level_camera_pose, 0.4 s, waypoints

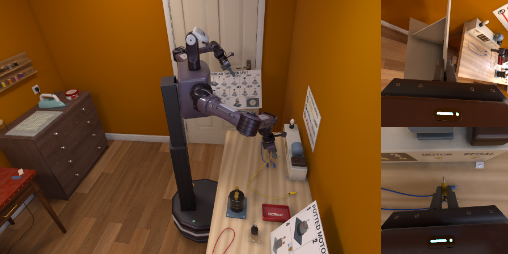R 400 1020 1115, 32 94 -5, -14 -1 -99, 10. L 259 793 1840, 48 74 -47, -8 -50 -86, 3. Base. Camera 1095, -6 56 83, 99 11 0
R600755529532594495486499401010 L565698710548574453492450414003 B500500500

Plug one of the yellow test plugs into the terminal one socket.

R602755565532595493480500402000 L565698710549573453492450414000
